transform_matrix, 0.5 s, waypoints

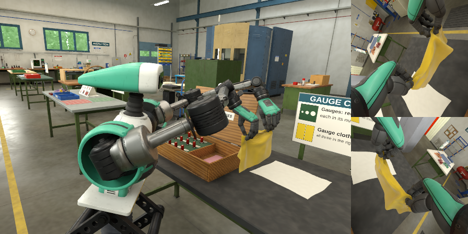R 497 135 274, 0 1 -100, 97 -25 0, 0, tips 17 46 122, 22 58 126, 4 54 125, -12 49 122, -27 52 109. L 618 263 276, 14 14 -98, -33 94 9, 0, tips 16 -46 122, 18 -58 126, 3 -53 125, -13 -48 121, -27 -50 110. Base. Camera 280 -769 573, -9 96 -25, 99 10 3
right matrix: 0.254 0.967 0.000 0.497 0.967 -0.254 0.007 0.135 0.007 -0.002 -1.000 0.274; gripper: 0.000; thumb: 0.017 0.046 0.122; index: 0.022 0.058 0.126; middle: 0.004 0.054 0.125; ring: -0.012 0.049 0.122; little: -0.027 0.052 0.109
left matrix: -0.934 -0.328 0.144 0.618 -0.308 0.940 0.144 0.263 -0.183 0.090 -0.979 0.276; gripper: 0.000; thumb: 0.016 -0.046 0.122; index: 0.018 -0.058 0.126; middle: 0.003 -0.053 0.125; ring: -0.013 -0.048 0.121; little: -0.027 -0.050 0.110
base: 0.000 0.000 0.000

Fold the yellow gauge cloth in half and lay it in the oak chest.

right matrix: 0.254 0.967 0.002 0.496 0.967 -0.254 0.005 0.136 0.005 0.001 -1.000 0.273; thumb: 0.018 0.064 0.112; index: 0.020 0.041 0.119; middle: 0.004 0.047 0.122
left matrix: -0.933 -0.328 0.147 0.617 -0.308 0.940 0.144 0.265 -0.185 0.089 -0.979 0.276; thumb: 0.019 -0.066 0.112; index: 0.020 -0.039 0.119; middle: 0.004 -0.046 0.121
base: -0.062 0.071 0.000
